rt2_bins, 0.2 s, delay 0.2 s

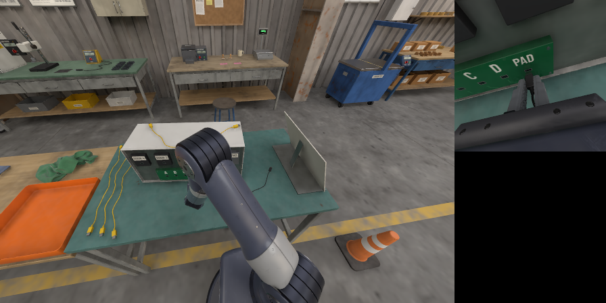R 500 288 74, 81 3 -58, 4 -100 1, 15. Base. Head 0 45. Camera 22 155 760, 71 0 -70, 0 -100 0

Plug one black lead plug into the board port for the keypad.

0 130 128 128 128 128 128 255 128 128 128 128 128
